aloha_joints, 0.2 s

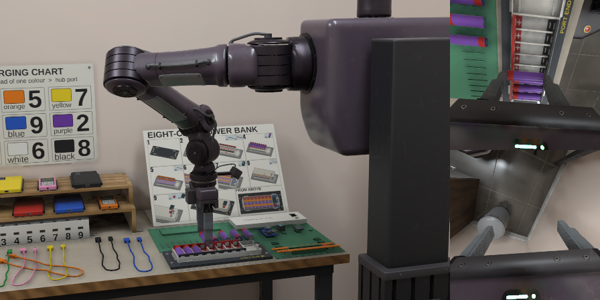R joints 29 5 13 87 -4 -116 54, 558 -331 174, 0 0 -100, 90 44 0, 110. L joints 89 69 -120 117 -61 -14 -136, 354 301 65, 0 0 -100, -100 0 0, 64. Torso joints 798. Base. Camera -1245 680 576, 95 -26 -18, -27 -96 -1
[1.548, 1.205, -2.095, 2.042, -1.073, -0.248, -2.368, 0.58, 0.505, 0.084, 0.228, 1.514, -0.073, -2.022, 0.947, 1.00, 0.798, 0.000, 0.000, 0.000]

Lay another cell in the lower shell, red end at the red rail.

[1.531, 1.220, -2.103, 2.056, -1.059, -0.266, -2.375, 0.48, 0.506, 0.085, 0.227, 1.512, -0.073, -2.020, 0.948, 1.00, 0.798, 0.000, 0.000, 0.000]
